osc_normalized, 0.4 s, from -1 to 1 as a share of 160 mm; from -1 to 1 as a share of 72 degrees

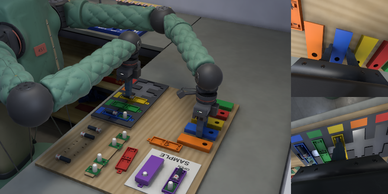R 577 -100 871, 0 1 -100, 12 99 1, 0. L 892 -211 849, 0 0 -100, 12 99 0, 41. Camera 1012 -1268 1579, -26 83 -50, 95 32 4

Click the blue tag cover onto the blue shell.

[0.003, 0.001, -0.035, 0.000, 0.000, 0.000, 1.00, 0.003, 0.000, -0.004, 0.000, 0.000, 0.000, 0.45]
